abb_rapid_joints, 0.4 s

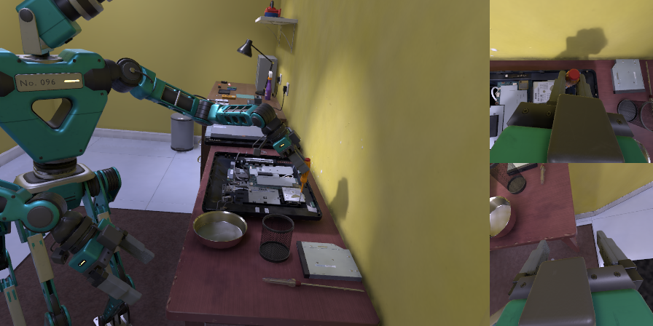R joints 83 30 -110 86 -111 20 -154, 581 -27 86, 48 57 -67, 72 -69 -6, 94. L joints 25 60 -13 88 34 -68 41, 545 561 160, 59 39 -71, 55 -83 0, 24. Torso joints 132. Camera 1057 -265 549, -63 68 -38, 71 70 8
T_ROB_R: MoveAbsJ [83.4,30.1,-109.5,85.7,-111.2,20.0,-154.1], vmax, fine, tool0;
T_ROB_R: g_MoveTo 94.0;
T_ROB_L: MoveAbsJ [25.4,60.3,-12.9,88.2,33.8,-67.7,41.0], vmax, fine, tool0;
T_ROB_L: g_MoveTo 23.7;
Set_torso [131.9];

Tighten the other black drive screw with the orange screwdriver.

T_ROB_R: MoveAbsJ [83.5,30.0,-109.5,85.6,-111.1,20.1,-154.1], vmax, fine, tool0;
T_ROB_L: MoveAbsJ [21.4,67.0,-9.3,76.2,76.0,-53.8,-14.3], vmax, fine, tool0;
T_ROB_L: g_MoveTo 0.0;
